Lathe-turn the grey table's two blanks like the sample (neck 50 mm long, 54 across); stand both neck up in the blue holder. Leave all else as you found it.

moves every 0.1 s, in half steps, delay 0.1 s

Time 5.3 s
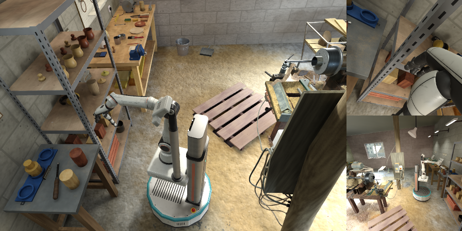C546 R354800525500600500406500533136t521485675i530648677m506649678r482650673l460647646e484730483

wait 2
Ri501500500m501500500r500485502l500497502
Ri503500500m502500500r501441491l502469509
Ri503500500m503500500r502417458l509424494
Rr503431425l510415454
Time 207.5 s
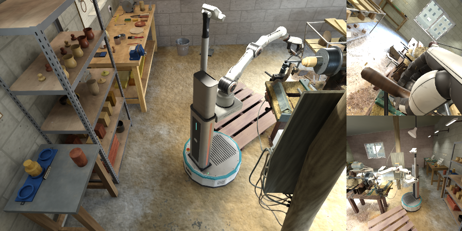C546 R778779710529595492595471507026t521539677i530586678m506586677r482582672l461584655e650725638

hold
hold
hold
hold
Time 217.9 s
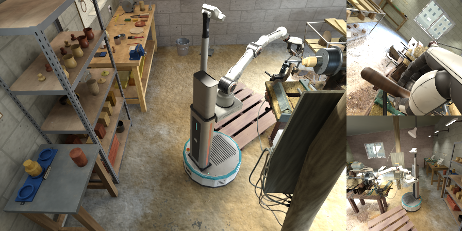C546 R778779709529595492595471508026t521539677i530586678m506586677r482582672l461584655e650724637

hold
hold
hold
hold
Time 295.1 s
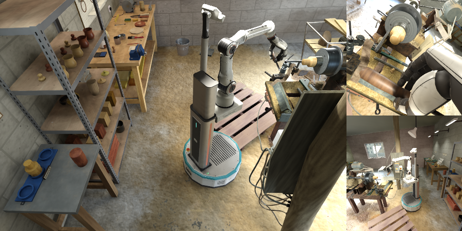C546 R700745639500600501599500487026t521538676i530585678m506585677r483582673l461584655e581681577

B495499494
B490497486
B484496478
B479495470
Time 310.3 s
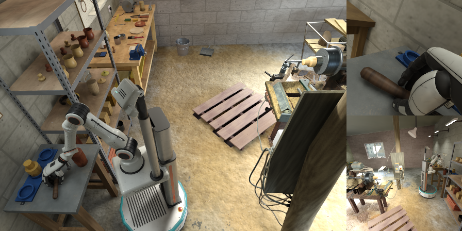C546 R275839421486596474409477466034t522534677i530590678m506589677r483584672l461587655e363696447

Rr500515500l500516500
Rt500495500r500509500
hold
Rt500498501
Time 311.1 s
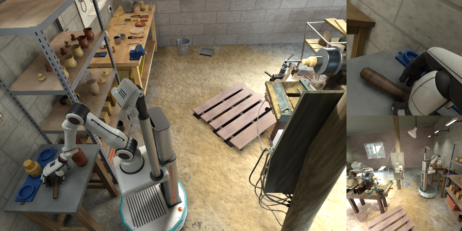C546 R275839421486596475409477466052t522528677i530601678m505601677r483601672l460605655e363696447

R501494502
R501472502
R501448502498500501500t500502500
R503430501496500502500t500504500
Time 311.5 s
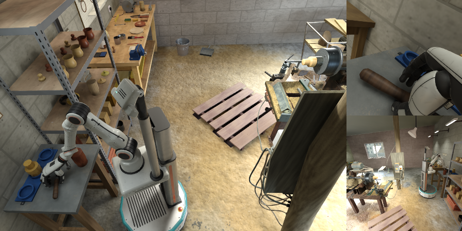C546 R275835421485596474409477466051t521528677i530601678m505601677r483601672l460605655e367693447

R504428500495502503500
R505440502490506507500t500502500
R504460503489506510500
R504480503
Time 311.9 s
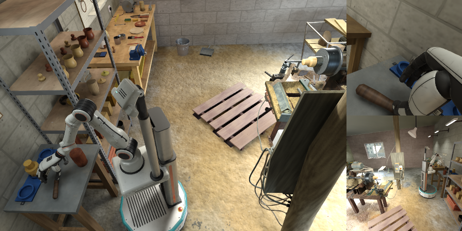C546 R275821421481593470409471470048t521532677i530601678m506601677r483601672l460605655e377688447

hold
hold
R500500500
hold
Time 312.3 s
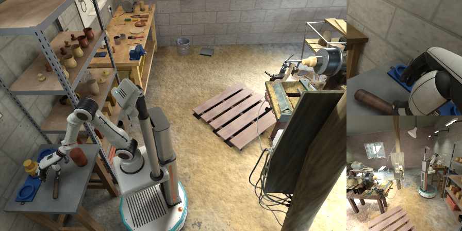C546 R275820421479593469409470471048t521532677i530601678m506601677r483601672l460605655e377688447

hold
Rt500499500i500502500
Rt500492501i501511502m500506501r500496499l501499500
Rt500476502i502528503m501520503r501476485l503484496
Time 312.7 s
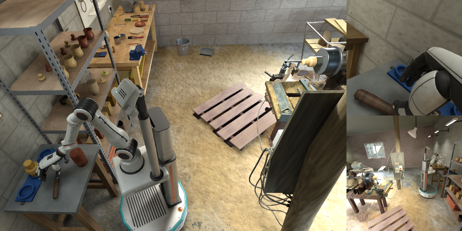C546 R275820421479593469409470470048t521532677i530601678m506601677r483601672l460605655e377688447

Rt501466501i503534501m502531503r503457456l507463479
Rt501467499i502530498m503536500r503463433l509453448
Rt501477497i502517497m503528498r502484448l506469441
Rt500487497i501510497m501516497r501499470l502491461
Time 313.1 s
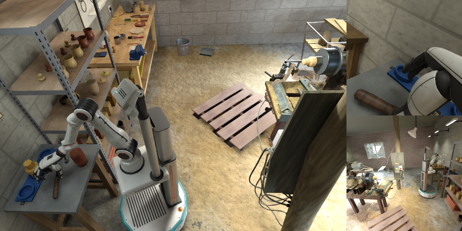C546 R275820421479593469409470471117t522497678i533639680m507633681r485558625l468564630e377688447

Rr500501490l500501481
Rr500501495l500502494
Rr500500497l500501496
Rl500500498
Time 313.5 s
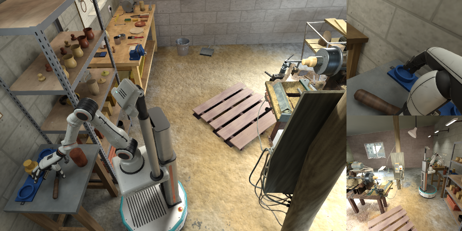C546 R275820421479593469409470470136t522484675i534648677m509649678r486557595l470555587e377688447

R504494500496504505500t500505501i500492501m500494500r500500499
R506486499488508513500t500511501i500486501m500488500
R509482500486512521500t500512501i500486500m500487500
R509480500487514522500t500513500i500489500m500487500
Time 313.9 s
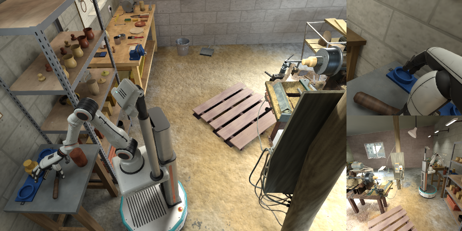C546 R276818421472589465410463476124t522493677i534637678m508640678r486557594l469555585e378688447

R509480500492514524500t500512500i500488500m500487500
R509480500495514525500t500512500i500487500m500488500
R510480497499514525500t499513500i500488500m501488500
R509480495504514525500t500512500i500488500m501488500
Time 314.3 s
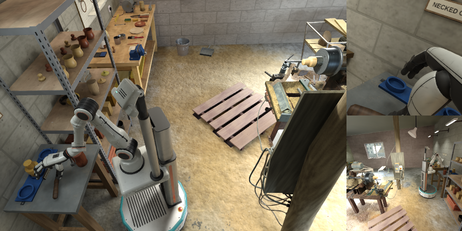C546 R276813421453581464417446488093t522508677i534621678m508624678r486557594l469555585e378687446

R503474496509514527500t500510500i500488500m500488500
R492466497512514528500t500510500i500488500m500488500
R484460495514514529500t500510500i500488500m500488500
R480458492517512529500t500510500i500488500m500488500
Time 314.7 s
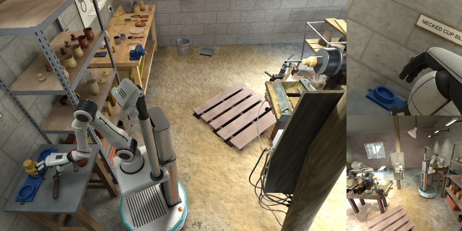C546 R275807421436573474427433491067t521520677i534607678m509610678r486557594l469555585e378687443

R482460491519512529500t500510500i500495500m500489500
R487464488521514528500t500510500i500496500m500495500
R494470488523516527500t500499500m499500500
R500476487525516523500t500505499i500494499m500496499r500500498l501501498
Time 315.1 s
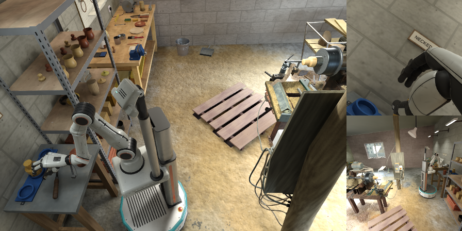C546 R270797420419559494443419486041t521534677i534597678m509597678r486557594l469555585e375689436

R505482488528516520500t500502500i500499500m500498500r500500501l501500500
R511490490529516517500t500505500i500498500r500500501l501500500
R516496492531516516500t501514497i499495498m500495498r500501497l500500498
R519500493531516513500t500501500i500501500m500499500r500501500l500501500
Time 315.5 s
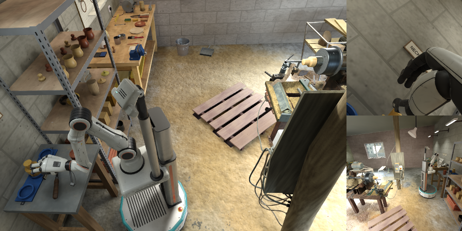C546 R271793419412546515452416475035t522537676i534593678m509595678r486557594l470555585e372691429

R522504495531516509500m500501501r500500501l500500501
R524508499532516506500
R523508502534518505500
R519506502532518506500
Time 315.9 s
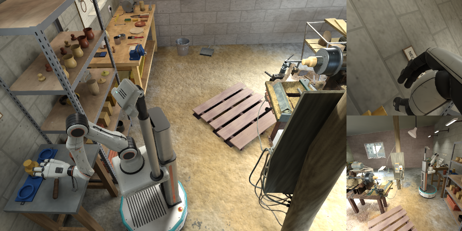C546 R276793419413534536453421461035t521538676i534595678m509595678r486557594l470555585e369695421

R513500500531518509500
R506494499531518509500
R500490496531518509500
R500490496530520510500
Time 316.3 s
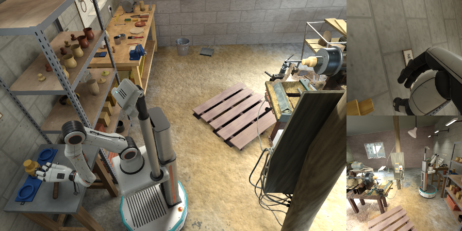C546 R279792420418518554451429449036t521538676i534595678m509595678r486557594l470555585e365699414

R501492497527520509500
R499492498521516505500
R500494500513510504500
R501496502
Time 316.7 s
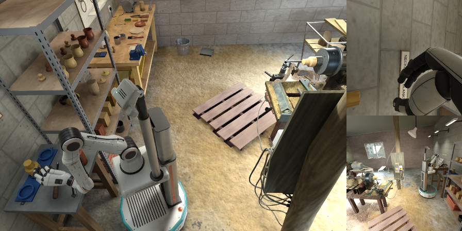C546 R279790420425503566447437443036t521538676i534595678m509595678r486557594l470555585e363703409

hold
R501498502500500500500
hold
hold
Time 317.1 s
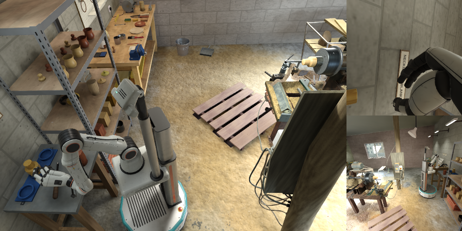C546 R279790420426502567447437443036t521538676i534595678m509595678r486557594l470555585e363704409

hold
B499500501
B498500504
B495501509
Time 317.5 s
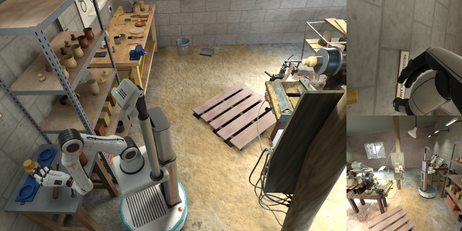C546 R279790420426502567447437443036t521538676i534595678m509595678r486557594l470555585e363704409

B492501515
B489501520
B486501525
B483502530
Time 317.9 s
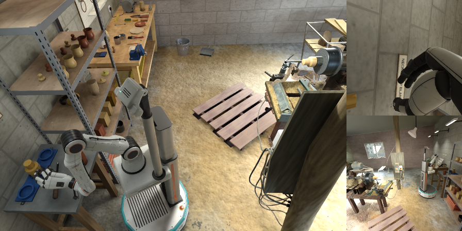C546 R284790413422502563450437440036t521538676i534595678m509595678r486557594l470555585e370704406

B480502535
B478502540
B476502545
B473502548
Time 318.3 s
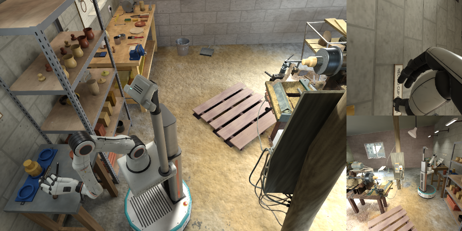C546 R298789401416502554457437435036t521538676i534595678m509595678r486557594l470555585e384704403

B470502553
B469502557
B467502561
B465502564
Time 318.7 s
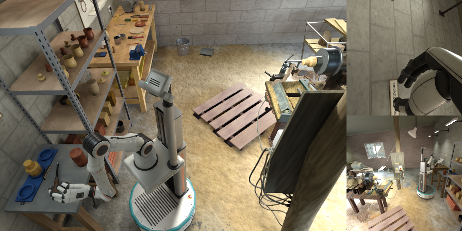C546 R319789384408502539469437429036t521538676i534595678m509595678r486557594l470555585e405704401

B462502568
B461502570
B459502573
B458502576
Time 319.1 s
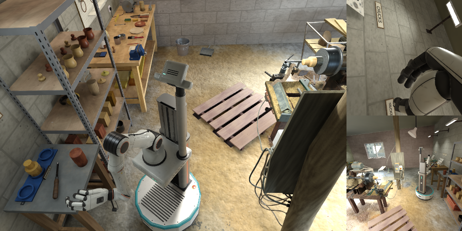C546 R346790371402502522482437424036t521538676i534595678m509595678r486557594l470555585e425704403

B457502578
B456502580
B455502583
B454502583
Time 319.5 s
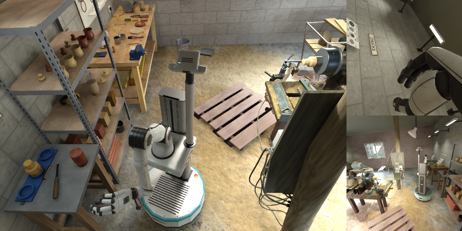C546 R384790362400502498501437422036t521538676i534595678m509595678r486557594l470555585e452704411

B454502583
B453502584
B453502586
B453502585
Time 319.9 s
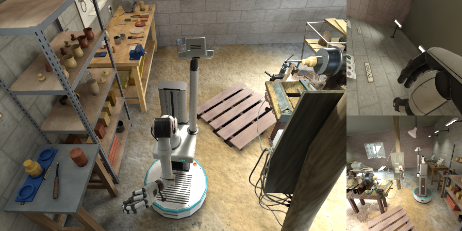C546 R426790362404502472521437425036t521538676i534595678m509595678r486557594l470555585e480704427

B453502586
B453502584
B454502583
B455502582
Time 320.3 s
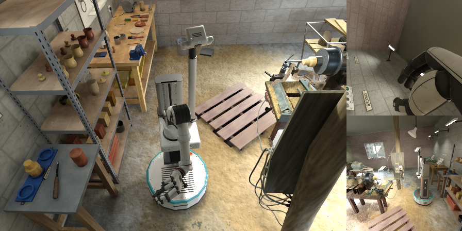C546 R472790375416501446541437434036t521538676i534595678m509595678r486557594l470555585e506704457

B456502581
B456502579
B457502577
B459502574
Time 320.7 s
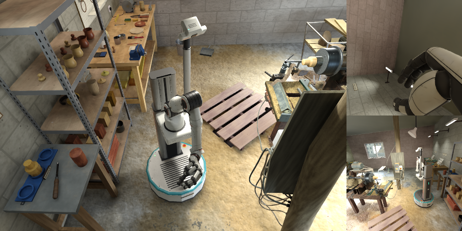C546 R506790396432501427556437446036t521538676i534595678m509595678r486557594l470555585e519704483

B461502571
B462502569
B464502565
B466502561
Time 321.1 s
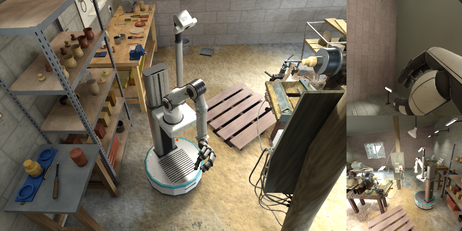C546 R530789421449501414566437460036t521538676i534595678m509595678r486557594l470555585e525704508

B468502558
B471502554
B473502550
B475502544
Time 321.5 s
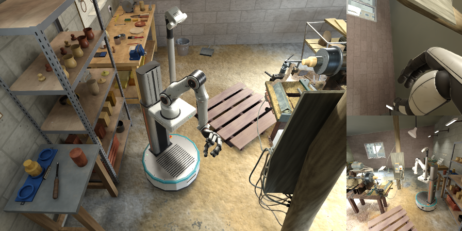C546 R545790442463502407572437471036t521538676i534595678m509595678r486557594l470555585e526704524

B478502540
B480502536
B483501531
B486501526
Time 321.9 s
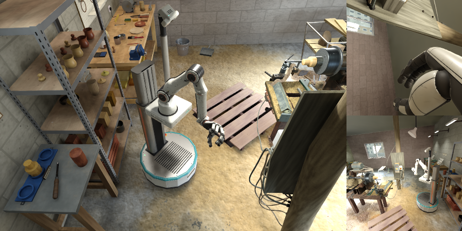C546 R554790462477502403575437481036t521538676i534595678m509595678r486557594l470555585e524704542

B489501521
B491501516
B494501511
hold
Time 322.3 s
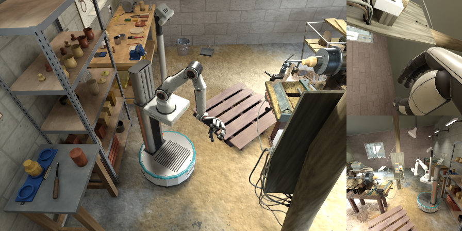C546 R558789471482502402576437485036t521538676i534595678m509595678r486557594l470555585e523704548

hold
hold
hold
hold
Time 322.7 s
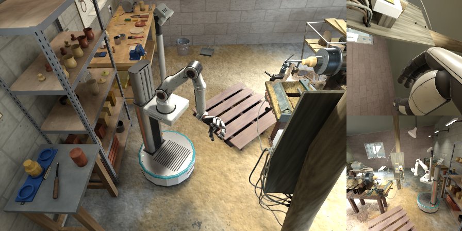C546 R558790471483502402576437486036t521538676i534595678m509595678r486557594l470555585e523704549

hold
hold
B505502503
B514505509
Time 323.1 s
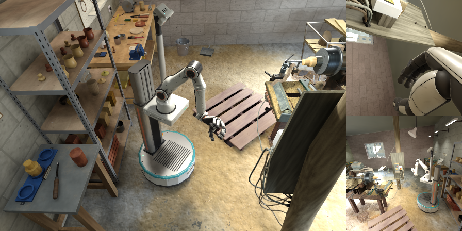C546 R558790472483502401576437486036t521538676i534595678m509595678r486557594l470555585e524704549

B524509515
B532513520
B540516525
B547519530
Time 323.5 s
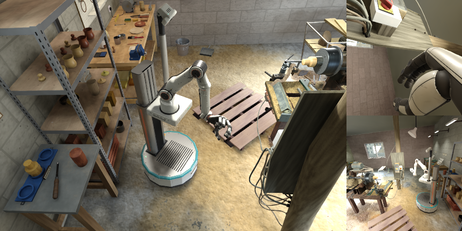C546 R575789474488502401577437490036t521538676i534595678m509595678r486557594l470555585e540704550

B553522535
B557524537
B561525539
B562526540
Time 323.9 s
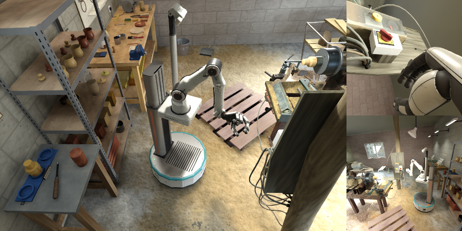C546 R612789483499502400578437498036t521538676i534595678m509595678r486557594l470555585e569704555

B561525540
B559525539
B557524537
B552522534
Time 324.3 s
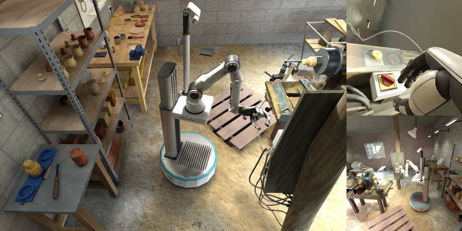C546 R652790498511502401577437507036t521538676i534595678m509595678r486557594l470555585e600704564

B547519530
B540516526
B532512521
B522508514
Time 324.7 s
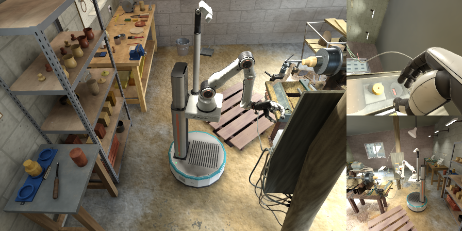C546 R677790510518502402577437513036t521538676i534595678m509595678r486557594l470555585e617704570

B513505508
hold
hold
hold
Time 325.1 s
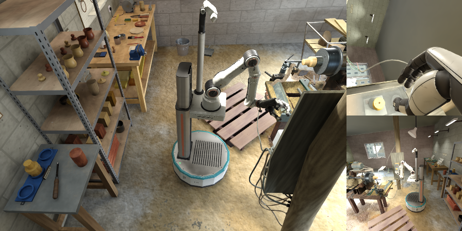C546 R685789515521502402576437515036t521538676i534595678m509595678r486557594l470555585e624704573

hold
hold
hold
hold
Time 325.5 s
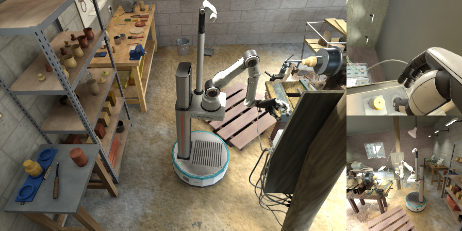C546 R685790515521502402576437516036t521538676i534595678m509595678r486557594l470555585e624704573

hold
hold
hold
hold
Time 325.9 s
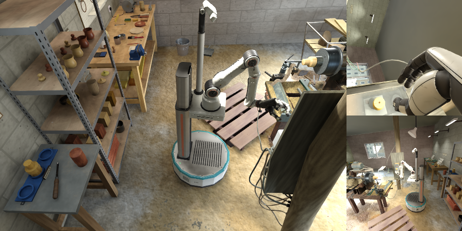C546 R685790515521502402576437516036t521538676i534595678m509595678r486557594l470555585e624704573

hold
hold
R486494476500506500500
R470490450500510500500
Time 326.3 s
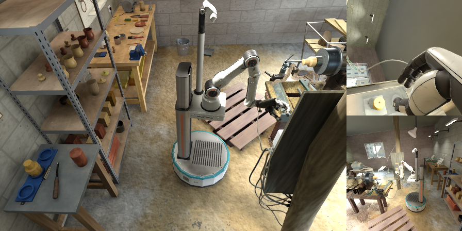C546 R685789515521502402576437515036t521538676i534595678m509595678r486557594l470555585e623703572

R456488426500516500500
R449486414500520500500
R447486408499520498500
R449486409498520496500
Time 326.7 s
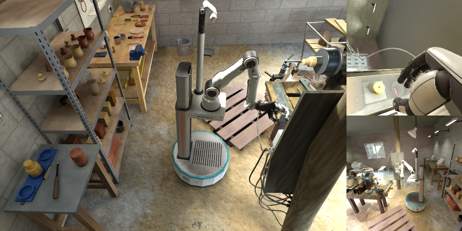C546 R675787498508502400578437505036t521538676i534595678m509595678r486557594l470555585e620701563

R455486415498518496500
R462488421497516499500
R475492429497510499500
R487496439499506498500
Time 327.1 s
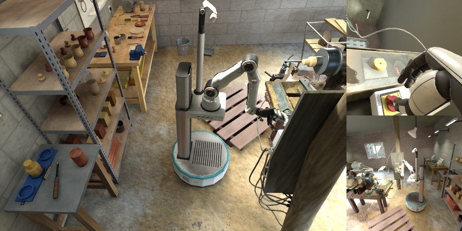C546 R666785481497500400577436497036t521538676i534595678m509595678r486557594l470555585e617701555

R493498452
R496498466
R498500483
R498498496500498500500
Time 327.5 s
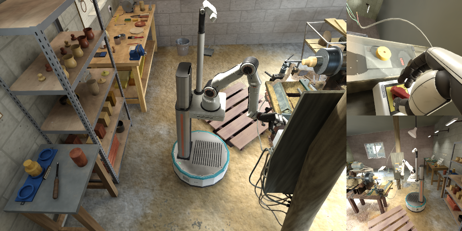C546 R664784470494500400576436495036t521538676i534595678m509595678r486557594l470555585e615702548

hold
hold
R498500501
hold
